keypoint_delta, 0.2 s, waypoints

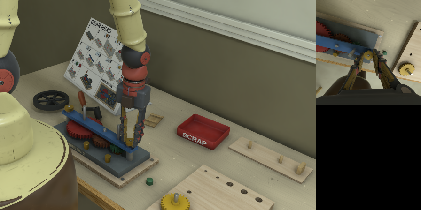R -29 696 1039, 0 100 0, 93 0 -38, 30. Base. Camera 823, 4 48 87, 100 -8 0

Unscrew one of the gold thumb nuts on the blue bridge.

R501500500504501478495501522
